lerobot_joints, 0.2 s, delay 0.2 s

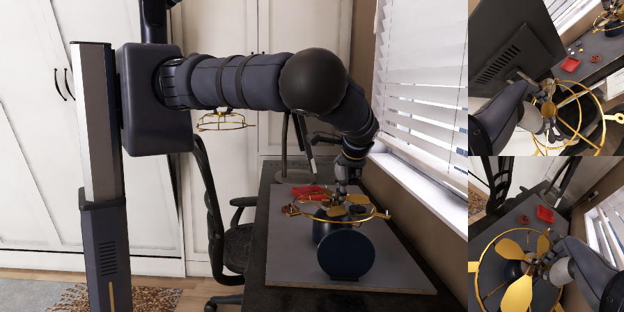R joints 98 79 -116 112 106 -38 -36, 480 -299 148, 0 0 -100, 54 84 0, 3, tips 15 33 124, 16 57 125, 7 45 63, -10 43 56, -22 41 51. L joints 90 99 -71 135 97 -66 9, 404 322 325, 0 0 -100, -87 49 1, 33, tips 15 -24 124, 23 -71 126, 7 -72 125, -10 -43 56, -22 -42 51. Torso joints 712. Base. Camera -117 -932 454, 41 89 -23, 91 -42 -2
{"right_j1.pos": 98.0, "right_j2.pos": 78.6, "right_j3.pos": -116.4, "right_j4.pos": 112.3, "right_j5.pos": 105.7, "right_j6.pos": -38.3, "right_j7.pos": -36.3, "right_grip.pos": 3, "right_thumb_x.pos": 15.4, "right_thumb_y.pos": 33.4, "right_thumb_z.pos": 123.6, "right_index_x.pos": 16.0, "right_index_y.pos": 57.1, "right_index_z.pos": 125.0, "right_middle_x.pos": 6.7, "right_middle_y.pos": 45.4, "right_middle_z.pos": 62.9, "right_ring_x.pos": -10.0, "right_ring_y.pos": 43.4, "right_ring_z.pos": 56.2, "right_little_x.pos": -21.8, "right_little_y.pos": 41.5, "right_little_z.pos": 50.6, "left_j1.pos": 90.0, "left_j2.pos": 98.7, "left_j3.pos": -71.3, "left_j4.pos": 134.8, "left_j5.pos": 97.2, "left_j6.pos": -65.7, "left_j7.pos": 8.5, "left_grip.pos": 34, "left_thumb_x.pos": 15.2, "left_thumb_y.pos": -23.5, "left_thumb_z.pos": 124.3, "left_index_x.pos": 22.7, "left_index_y.pos": -71.3, "left_index_z.pos": 125.6, "left_middle_x.pos": 6.7, "left_middle_y.pos": -71.8, "left_middle_z.pos": 125.3, "left_ring_x.pos": -9.9, "left_ring_y.pos": -43.2, "left_ring_z.pos": 55.9, "left_little_x.pos": -21.8, "left_little_y.pos": -41.7, "left_little_z.pos": 51.1, "t1.pos": 712.4, "forward.pos": 0.0, "left.pos": 0.0, "turn_left.pos": 0.0}

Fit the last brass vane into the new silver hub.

{"right_j1.pos": 97.8, "right_j2.pos": 78.2, "right_j3.pos": -116.4, "right_j4.pos": 112.1, "right_j5.pos": 105.5, "right_j6.pos": -38.0, "right_j7.pos": -36.0, "right_grip.pos": 0, "right_thumb_x.pos": 17.0, "right_thumb_y.pos": 46.5, "right_thumb_z.pos": 119.5, "right_index_x.pos": 18.0, "right_index_y.pos": 45.2, "right_index_z.pos": 120.3, "right_middle_x.pos": 6.6, "right_middle_y.pos": 45.4, "right_middle_z.pos": 62.8, "right_ring_x.pos": -10.1, "right_ring_y.pos": 43.6, "right_ring_z.pos": 56.1, "right_little_x.pos": -21.5, "right_little_y.pos": 41.5, "right_little_z.pos": 50.5, "left_j1.pos": 90.0, "left_j2.pos": 98.6, "left_j3.pos": -71.2, "left_j4.pos": 134.8, "left_j5.pos": 97.3, "left_j6.pos": -65.7, "left_j7.pos": 8.6, "left_grip.pos": 19, "left_thumb_x.pos": 17.7, "left_thumb_y.pos": -42.6, "left_thumb_z.pos": 119.3, "left_index_x.pos": 23.7, "left_index_y.pos": -61.7, "left_index_z.pos": 123.5, "left_middle_x.pos": 4.7, "left_middle_y.pos": -61.7, "left_middle_z.pos": 121.2, "left_ring_x.pos": -10.0, "left_ring_y.pos": -43.4, "left_ring_z.pos": 55.7, "left_little_x.pos": -21.4, "left_little_y.pos": -41.7, "left_little_z.pos": 51.1, "t1.pos": 712.4, "forward.pos": 0.0, "left.pos": 0.0, "turn_left.pos": 0.0}
